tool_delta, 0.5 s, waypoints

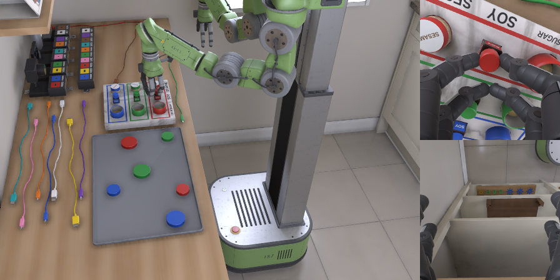R 5 1161 2058, 0 100 0, 17 0 -98, 126, tips 18 -74 147, 18 74 147, -18 74 147, -18 -74 147. L -185 1091 1509, 1 100 -1, 50 -1 -87, 16, tips 18 15 147, 18 -17 146, -18 -7 144, -18 7 143. Base. Camera 1157, 2 66 75, 100 -3 0

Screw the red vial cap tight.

R500500500 L506485500500499610486t500494498i500509497m500498500r500502500 B500500500
